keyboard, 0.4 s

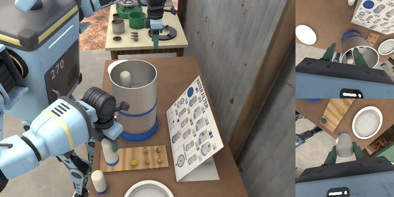R -141 652 447, 0 100 0, 83 0 -56, 47. L 28 528 917, 0 100 0, 11 0 -99, 55. Base. Camera 962, -1 69 72, 100 1 0

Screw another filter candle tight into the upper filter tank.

R> d9 r71 w81 e2 x10
